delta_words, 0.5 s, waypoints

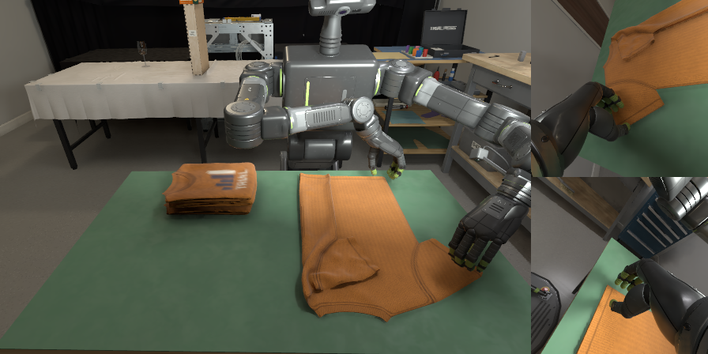R 340 475 825, 0 100 0, 100 0 -6, 31, tips 15 24 124, 21 70 125, 4 70 125, -13 71 122, -28 72 109. L 404 476 482, 0 100 0, 89 0 46, 32, tips 15 -23 124, 21 -70 125, 4 -70 125, -12 -71 121, -28 -73 109. Base. Camera 510, -1 51 86, 100 2 0

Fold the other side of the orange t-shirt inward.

R down 20 open 1t500500500i500500500m500500500r500500500l500499500 L right 2 down 20 away 1 tipnear 1 tipleft 3t500500500i500500500m500500500r500500500l500500500 B500500500
